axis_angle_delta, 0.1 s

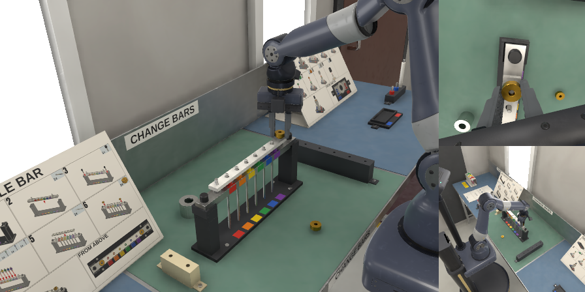R 482 -26 186, 1 -1 -100, -92 -39 0, 27. Base. Camera -71 863 712, 58 -67 -47, -77 -63 -6

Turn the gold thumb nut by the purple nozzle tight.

position: 0.0 -0.1 0.0; rotation: 0.02 -0.01 -1.00 27.5; gripper: 0.0
base: 0.0 0.0 0.0
